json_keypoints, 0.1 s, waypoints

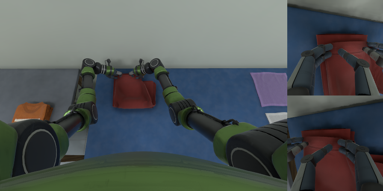R 624 64 841, 23 34 -91, 9 -94 -33, 14, tips 0 -15 145, 12 15 147, -12 16 147. L 624 187 840, 24 -34 -91, -8 -94 33, 14, tips 0 16 146, 12 -14 147, -12 -16 147. Base. Head 0 66. Camera 91 1 1693, 41 0 -91, 0 -100 0
{"right": {"points": [595.5, 23.3, 949.7, 622.0, 80.3, 846.1, 625.2, 48.7, 835.0], "thumb": [0.0, -15.2, 145.1], "index": [11.5, 14.9, 147.1], "middle": [-11.5, 16.2, 146.9]}, "left": {"points": [595.0, 228.2, 949.1, 622.4, 171.5, 845.6, 625.2, 203.3, 834.4], "thumb": [0.0, 15.9, 145.6], "index": [11.5, -14.4, 146.6], "middle": [-11.5, -15.7, 146.8]}, "base": [0.0, 0.0, 0.000], "head": [0.001, 1.153]}

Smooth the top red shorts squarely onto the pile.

{"right": {"points": [600.6, 22.7, 946.7, 627.5, 83.3, 844.6, 631.5, 44.5, 831.0], "thumb": [0.0, -15.4, 145.2], "index": [11.5, 14.4, 146.3], "middle": [-11.5, 31.8, 150.5]}, "left": {"points": [599.9, 229.6, 946.0, 628.0, 169.8, 843.8, 631.4, 207.9, 830.5], "thumb": [0.0, 15.8, 145.2], "index": [11.5, -14.9, 146.5], "middle": [-11.5, -28.9, 150.3]}, "base": [-0.3, 0.0, 0.000], "head": [-0.001, 1.154]}
